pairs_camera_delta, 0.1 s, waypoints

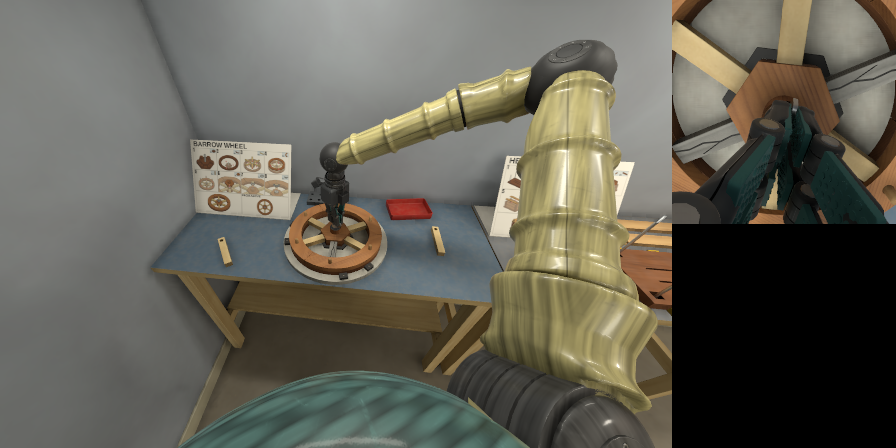R -2 -19 829, 1 73 68, 72 -47 50, 3. Base. Head -24 43. Camera 646, 0 -73 -68

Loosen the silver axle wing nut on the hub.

position x=+0 y=+0 z=+0 rotation rx=-0.1 ry=+0.2 rz=+0.1 grip=+29 | base forward=+0 left=+0 turn_left=+0.1 | head pan=+0.3 tilt=-0.1
